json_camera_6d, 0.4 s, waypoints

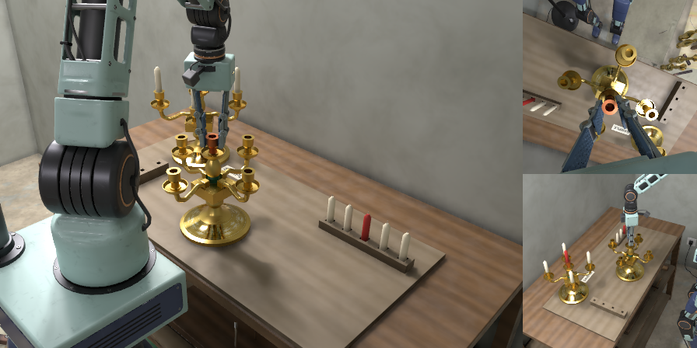R -107 -81 1222, -1 86 51, -99 -8 10, 28. Base. Camera 1613, 1 -86 -51
{"arm": {"position": [-0.107, -0.081, 1.222], "rotation": [-0.129, 0.508, -0.852, -0.992, -0.078, 0.103], "gripper": 0.028}, "base": [0.000, 0.000, 0.000]}

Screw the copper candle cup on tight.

{"arm": {"position": [-0.107, -0.080, 1.221], "rotation": [-0.078, 0.511, -0.856, -0.997, -0.052, 0.059], "gripper": 0.042}, "base": [0.000, 0.000, 0.000]}
